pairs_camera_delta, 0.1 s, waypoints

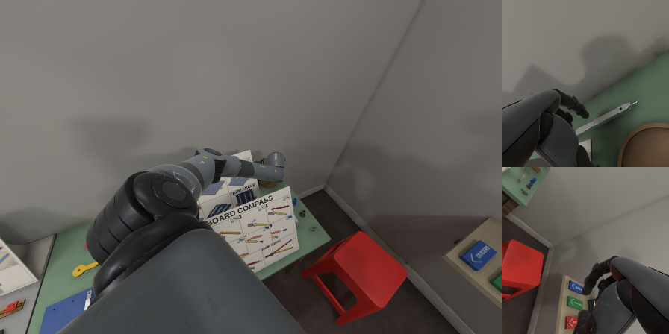R 626 407 190, 44 57 69, 3 -78 63, 11, tips 18 27 108, 26 65 109, 6 44 74, -13 40 66. L 9 49 935, -21 73 65, 72 56 -41, 57, tips 17 6 123, 28 -92 125, 6 -44 75, -13 -40 66. Base. Head 45 47. Camera 759, 0 -68 -73

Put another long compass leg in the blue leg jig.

R: rotation rx=-0.4 ry=-0.6 rz=-0.1 grip=-1 thumb thumb_x=+0 thumb_y=+0 thumb_z=+0 index index_x=+0 index_y=+0 index_z=+0 middle middle_x=+0 middle_y=+0 middle_z=+0 ring ring_x=+0 ring_y=+1 ring_z=-1 | L: position x=-1 y=+0 z=-1 rotation rx=-0.2 ry=+0.1 rz=+0.1 grip=-18 thumb thumb_x=+0 thumb_y=-13 thumb_z=-6 index index_x=-1 index_y=+12 index_z=-13 middle middle_x=+0 middle_y=+0 middle_z=+0 ring ring_x=+0 ring_y=+0 ring_z=+0 | base forward=+0 left=+0 turn_left=+0.0 | head pan=-0.3 tilt=+0.0
